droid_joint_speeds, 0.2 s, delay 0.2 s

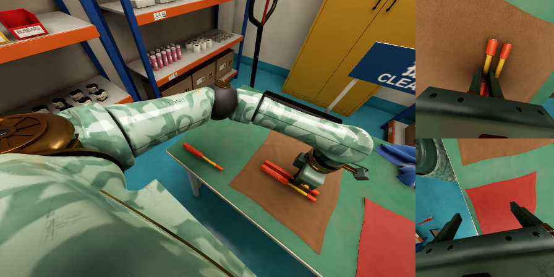R joints 99 73 -77 133 137 -121 11, 382 -301 952, 0 0 -100, 100 1 0, 110. L joints 89 -1 -91 77 111 -104 22, 484 -71 815, 0 -1 -100, -100 -1 0, 15. Torso joints 240. Base. Head 40 53. Camera 166 47 1266, 47 39 -80, 64 -77 0

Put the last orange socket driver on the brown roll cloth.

[0.00, -0.01, 0.00, 0.00, 0.00, -0.01, 0.01, 0.00, 0.27, 0.31, 0.04, 0.51, 0.32, -0.16, 0.27, 0.84, 0.000, 0.000, 0.000, 0.00, 0.00, 0.00]
